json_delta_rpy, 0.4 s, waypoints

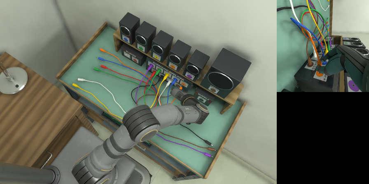R 563 -81 83, 67 7 -74, -4 100 5, 2, tips 11 29 104, 14 50 105, 6 37 54. Base. Camera 111 -148 1062, 32 21 -92, 56 -83 0

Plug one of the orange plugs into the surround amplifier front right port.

{"arm": {"position": {"x": 6.1, "y": -1.2, "z": -1.4}, "rotation": {"roll": 0.0, "pitch": -0.1, "yaw": 0.4}, "grip": 0.00, "thumb": {"thumb_x": 1.2, "thumb_y": 6.5, "thumb_z": -1.9}, "index": {"index_x": 0.7, "index_y": -5.5, "index_z": -1.8}, "middle": {"middle_x": 0.0, "middle_y": 0.1, "middle_z": 0.7}}, "base": {"forward": 0.1, "left": 0.0, "turn_left": 0.0}}
